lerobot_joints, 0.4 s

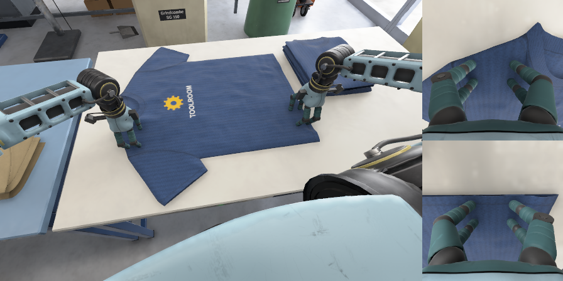R joints 9 96 -32 101 -89 66 24, 375 -495 18, 0 0 -100, -97 25 0, 54, tips 19 -35 131, 19 35 131, -19 35 131, -19 -35 131. L joints 86 20 -104 76 -90 74 41, 526 78 17, 0 0 -100, 97 -25 0, 54, tips 19 35 131, 19 -35 131, -19 -36 131, -19 35 131. Torso joints 678. Base. Camera 116 -29 542, 47 -21 -86, -40 -92 0
{"right_j1.pos": 9.3, "right_j2.pos": 95.7, "right_j3.pos": -32.3, "right_j4.pos": 101.4, "right_j5.pos": -88.9, "right_j6.pos": 66.2, "right_j7.pos": 23.9, "right_grip.pos": 48, "right_thumb_x.pos": 18.6, "right_thumb_y.pos": -35.1, "right_thumb_z.pos": 131.2, "right_index_x.pos": 18.6, "right_index_y.pos": 34.9, "right_index_z.pos": 131.1, "right_middle_x.pos": -18.6, "right_middle_y.pos": 34.9, "right_middle_z.pos": 131.1, "right_ring_x.pos": -18.6, "right_ring_y.pos": -34.9, "right_ring_z.pos": 131.1, "left_j1.pos": 86.0, "left_j2.pos": 20.5, "left_j3.pos": -103.7, "left_j4.pos": 75.7, "left_j5.pos": -90.0, "left_j6.pos": 74.1, "left_j7.pos": 41.1, "left_grip.pos": 48, "left_thumb_x.pos": 18.6, "left_thumb_y.pos": 35.2, "left_thumb_z.pos": 130.8, "left_index_x.pos": 18.6, "left_index_y.pos": -35.2, "left_index_z.pos": 130.9, "left_middle_x.pos": -18.6, "left_middle_y.pos": -35.5, "left_middle_z.pos": 130.9, "left_ring_x.pos": -18.6, "left_ring_y.pos": 35.3, "left_ring_z.pos": 130.8, "t1.pos": 677.6, "forward.pos": 0.0, "left.pos": 0.0, "turn_left.pos": 0.0}

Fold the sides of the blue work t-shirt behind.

{"right_j1.pos": 9.2, "right_j2.pos": 94.5, "right_j3.pos": -32.0, "right_j4.pos": 100.9, "right_j5.pos": -89.8, "right_j6.pos": 66.6, "right_j7.pos": 24.0, "right_grip.pos": 49, "right_thumb_x.pos": 18.6, "right_thumb_y.pos": -35.2, "right_thumb_z.pos": 131.2, "right_index_x.pos": 18.6, "right_index_y.pos": 35.3, "right_index_z.pos": 131.1, "right_middle_x.pos": -18.6, "right_middle_y.pos": 35.3, "right_middle_z.pos": 131.1, "right_ring_x.pos": -18.6, "right_ring_y.pos": -35.3, "right_ring_z.pos": 131.1, "left_j1.pos": 85.6, "left_j2.pos": 20.4, "left_j3.pos": -103.9, "left_j4.pos": 75.4, "left_j5.pos": -90.2, "left_j6.pos": 73.8, "left_j7.pos": 40.9, "left_grip.pos": 49, "left_thumb_x.pos": 18.6, "left_thumb_y.pos": 34.7, "left_thumb_z.pos": 130.8, "left_index_x.pos": 18.6, "left_index_y.pos": -35.6, "left_index_z.pos": 131.0, "left_middle_x.pos": -18.6, "left_middle_y.pos": -35.9, "left_middle_z.pos": 130.9, "left_ring_x.pos": -18.6, "left_ring_y.pos": 35.7, "left_ring_z.pos": 130.9, "t1.pos": 677.4, "forward.pos": 0.0, "left.pos": 0.0, "turn_left.pos": 0.0}
